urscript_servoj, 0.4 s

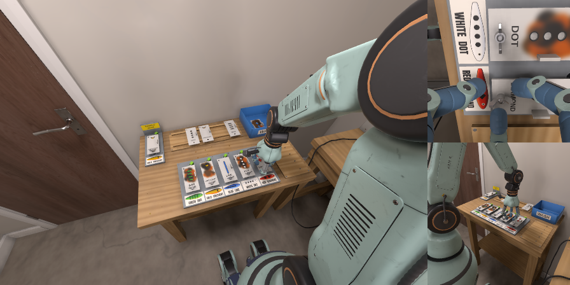R joints 16 7 128 4 37 12, 324 -96 63, -1 0 -100, 86 -52 -1, 29, tips 0 -23 147, 20 12 147, -19 11 146. Torso joints 240. Base. Head -16 50. Camera 49 189 621, 62 -18 -77, -28 -96 0
servoj([0.2776, 0.1140, 2.2387, 0.0768, 0.6388, 0.2084])
rq_move(203)
set_thumb([0.000, -0.023, 0.147])
set_index([0.020, 0.012, 0.147])
set_middle([-0.019, 0.011, 0.146])
set_torso([0.240])
set_base([0.000, 0.000, 0.0000])
set_head([-0.2787, 0.8723])

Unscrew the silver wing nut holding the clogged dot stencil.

servoj([0.2142, 0.0968, 2.2638, 0.0656, 0.6250, 1.1674])
rq_move(201)
set_index([0.020, 0.011, 0.147])
set_middle([-0.019, 0.011, 0.147])
set_head([-0.2806, 0.8701])
